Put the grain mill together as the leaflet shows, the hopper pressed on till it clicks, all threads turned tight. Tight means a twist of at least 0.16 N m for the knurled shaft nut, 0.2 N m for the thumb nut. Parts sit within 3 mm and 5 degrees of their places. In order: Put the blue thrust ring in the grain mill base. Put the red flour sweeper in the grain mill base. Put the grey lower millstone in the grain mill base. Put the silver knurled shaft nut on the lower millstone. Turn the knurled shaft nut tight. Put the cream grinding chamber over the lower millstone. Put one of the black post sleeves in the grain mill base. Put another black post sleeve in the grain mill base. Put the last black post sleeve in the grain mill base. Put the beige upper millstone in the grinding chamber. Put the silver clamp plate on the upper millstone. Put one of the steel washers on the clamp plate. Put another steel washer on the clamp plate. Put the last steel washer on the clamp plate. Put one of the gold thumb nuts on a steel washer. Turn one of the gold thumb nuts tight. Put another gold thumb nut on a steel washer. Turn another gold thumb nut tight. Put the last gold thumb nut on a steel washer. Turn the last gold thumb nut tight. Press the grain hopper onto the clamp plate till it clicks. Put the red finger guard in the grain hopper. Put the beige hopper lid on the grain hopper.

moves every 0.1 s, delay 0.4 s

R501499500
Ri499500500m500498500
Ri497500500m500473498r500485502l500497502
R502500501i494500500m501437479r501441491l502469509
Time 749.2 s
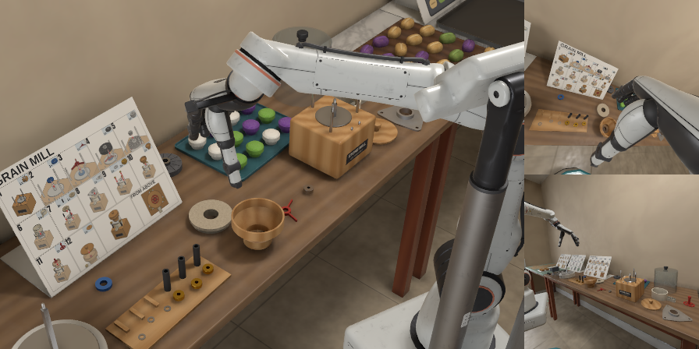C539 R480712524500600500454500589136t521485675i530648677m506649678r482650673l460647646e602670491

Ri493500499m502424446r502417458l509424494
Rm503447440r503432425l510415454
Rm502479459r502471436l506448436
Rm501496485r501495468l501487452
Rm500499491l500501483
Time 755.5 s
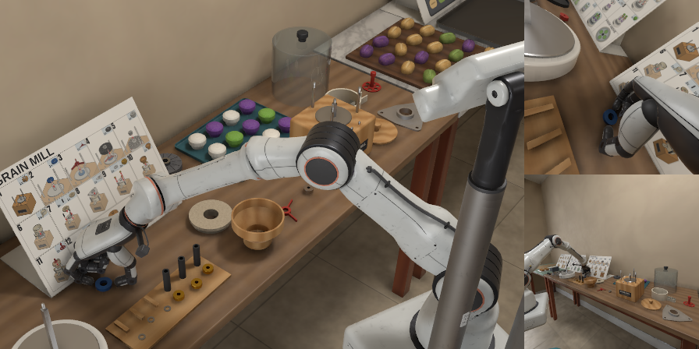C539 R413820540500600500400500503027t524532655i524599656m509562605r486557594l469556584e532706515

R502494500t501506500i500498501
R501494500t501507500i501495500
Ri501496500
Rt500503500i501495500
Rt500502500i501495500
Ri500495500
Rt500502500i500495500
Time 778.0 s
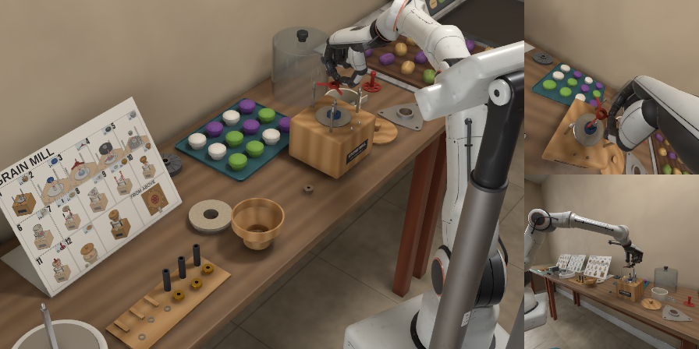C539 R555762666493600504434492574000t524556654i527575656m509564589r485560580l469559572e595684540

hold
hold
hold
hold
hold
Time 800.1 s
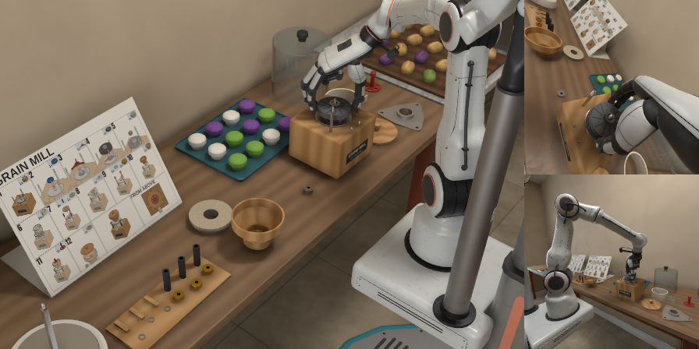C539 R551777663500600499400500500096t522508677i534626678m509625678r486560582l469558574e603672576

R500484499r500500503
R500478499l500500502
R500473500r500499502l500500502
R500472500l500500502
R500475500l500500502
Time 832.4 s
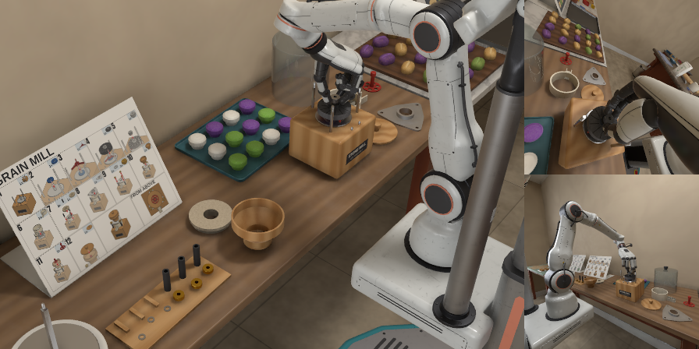C539 R551770662500600501599500513017t520547676i534586678m509584677r486558585l470558577e584676581

R501500500500478500500t501499500i500502500m500501499
R501499500500465500500t501498500i500502500m500502500
R501499499500455501500t500497500i500503500m500503500
R501498498501449501500i500502500
R501498498501446501500t500499500
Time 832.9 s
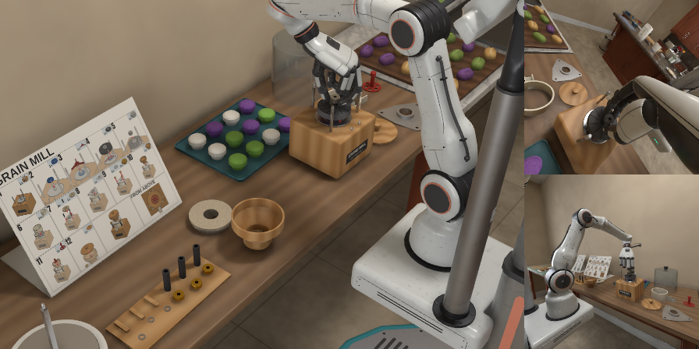C539 R551770662501600499599499489020t519545677i534587678m509585678r487558585l470558577e582678584

R501498497501447501500t501501500m500501500r499499502l500499502
R501499498501448501500m500501500r499499503l500498503
R501499498501455502500t501506500i499494500m500496500r499499508l500498507
R502498499502462502500
Rt501505500i499494500m500499500
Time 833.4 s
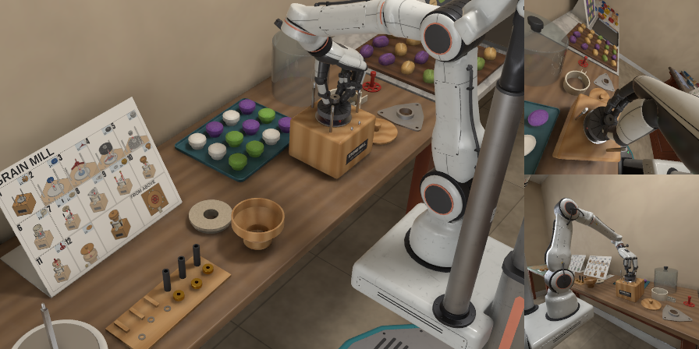C539 R551770662501600498570501571026t520542677i534590678m509589678r487558586l470558578e600670563

R501498499501506501500t500503499i499497499m500499499
R500499500500528501500t501511496i499493497m500495497r500501497l500501497
R500500500500542500500t501517494i498489496m500491497r500500496l501501496
R500500501500549499500t502520493i498488496m500490496r500500496
R500499501499553499500r500500496l501501496
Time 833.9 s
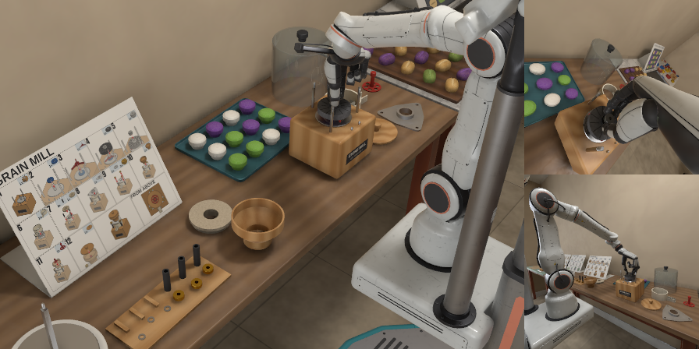C539 R551770662501600499516501599020t521546677i534587679m509587678r486557594l470555585e609670552

R500499501499554499500r500500496
R500499501499554499500r500501496l501501497
R501499501498551499500t503520494r500501496l500501497
R501499501498545499500
R501499501499532500500t502511497i499494498m499495498r500500499l500500499
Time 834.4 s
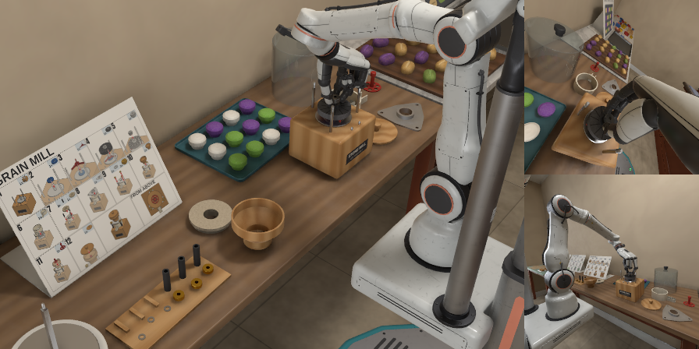C539 R551770662499600500584500554017t521548676i534585678m509586677r486557588l470557580e592672571

R501499500499515500500t500501500i500499500m500499500r500500502l501499502
Rt500499500i500501500m500501500
Rt500499500i500502500m501502500
Rt500499500i500502500m500502500
Rt500499500i500502500m500502500
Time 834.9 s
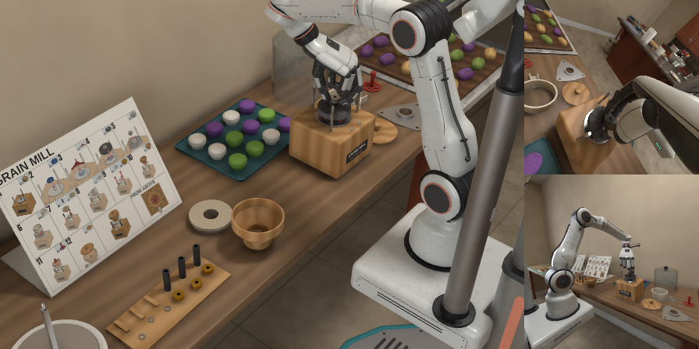C539 R551770662501600500598499482017t520548676i534585678m509586677r486558584l469558576e581679586

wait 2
Ri500501500
Rt501499500i500501500r500500503l500500502
hold
Rm500501500r500500503l500499502
Rt501499500r500500503l500500502
Rl500500502
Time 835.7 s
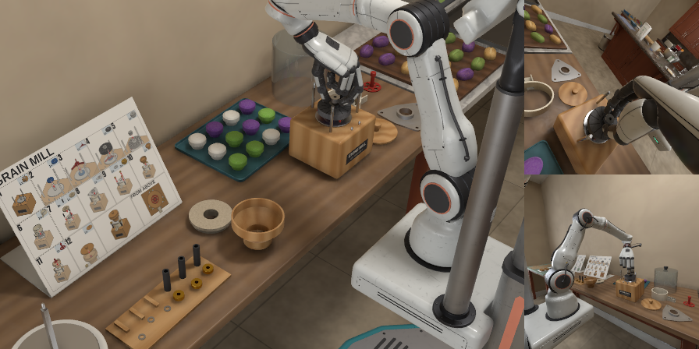C539 R551770662501600499598499480024t520544676i534589678m509589678r486558586l470557578e580680587

R501499500500494500500r499500503l500500502
R501499499500481500500l500500502
R501499498500467501500r500500502l501499502
R501499498500456501500
R501498498501450501500l501499501
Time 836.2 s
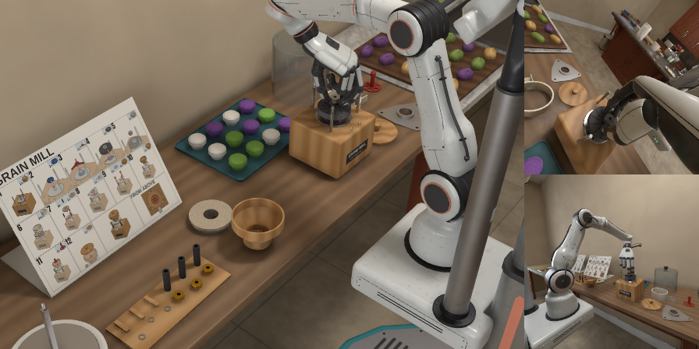C539 R551770662501600499598499481026t521543676i534590678m509590678r486558591l469557582e581679587

R501498498501446501500
R501498498501447501500
R501499498502448501500
R501499498502452501500t500504500i499494500m500496500
R502498498501460502500m500495500
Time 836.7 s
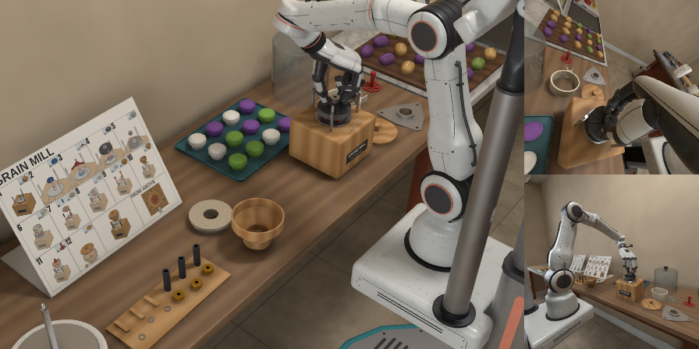C539 R551770662501600498590500543026t521543676i534590678m509590678r486557594l470556584e590673573

R502498499501475502500t500504500i500493499m500495500
R501498500502501501500t500504500i500498499m500501500
R500499500501523501500t500506498i499494498m500497498r500500499l500500499
R499499500500539500500t501513496i498491497m499493497r500500496l500500497
R500499501500548499500t503520493i497487496m499489496l501501496
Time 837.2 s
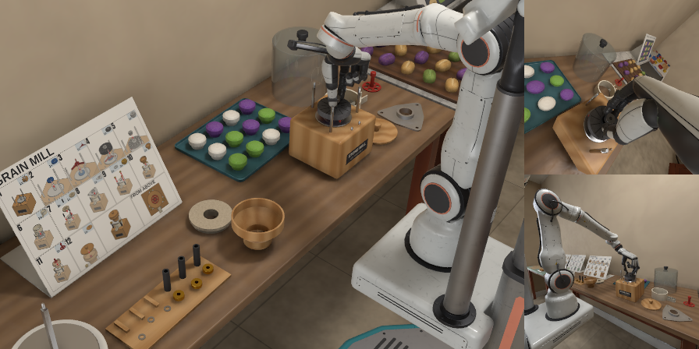C539 R551770662501600498516502599020t522546677i534587679m509587678r486557594l470555585e610670552

R500499501500553499500r500500496l501501496
R500499501499555499500i498487496r500500496l501501496
R500499501499555499500t503520493i498488496r500500496
R500499501499552499500r500501496l500501497
R500499501499547499500r499501496l500501497
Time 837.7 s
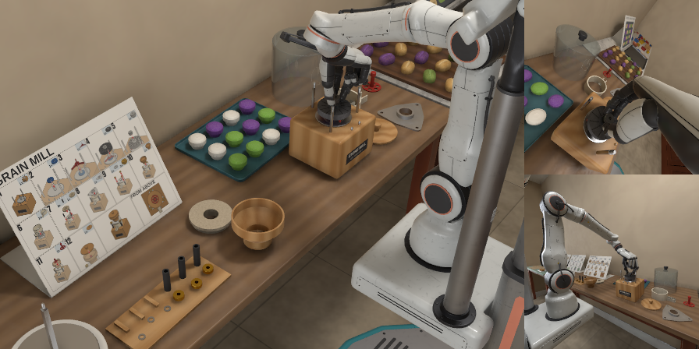C539 R551770662500600500568500574017t521547676i534585678m509585677r486557590l470556581e597671566

R501499501499536500500t502513497i498492498m500494498r500500498l500500498
R501499500499518500500t501503499i500498499m500499499r500499501l501499501
R501499500499501500500t500499500i500501500m500501500r500500503l500500502
R501499500499484500500t501499500i500502500m500501500r500500502l500500502
R501499499500470501500t500498500i500502500m500502500
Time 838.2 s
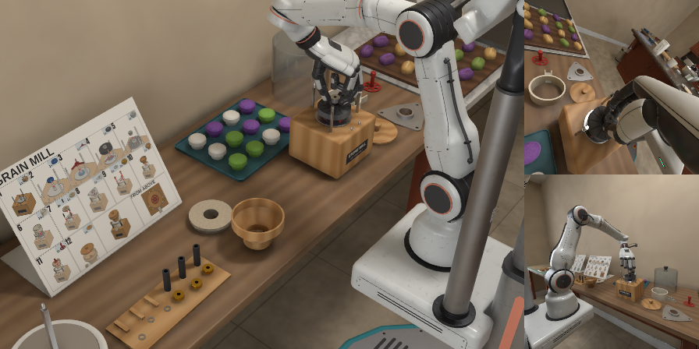C539 R551770662501600500599499489016t520547676i534585678m509585677r486558584l470558576e581679586

R501499499500458501500t500498500i500502500m500502500
R501498498500450500500t500498500m500502500
R501498498501447501500
R501498498501447501500t501500500i500503500r500500503l501500502
R501498498501448501500i500502500l500500502
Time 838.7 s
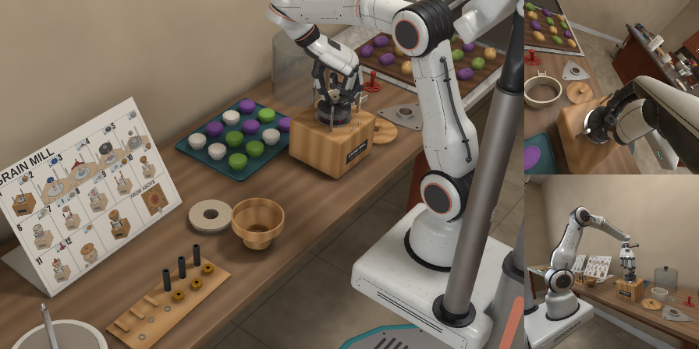C539 R551770662500600499599500512022t521544676i534587678m509588678r486557586l469557578e586675578

R501499498501452502500t501503500i499494499m500497500r499500507l501499506
R502499498502458502500t500504500m500495500
R502498499502471502500
R501498499502495501500t500501500i500499500m500500499
R500498499501519501500t501508498i499495498m500497498r500500498l500500499
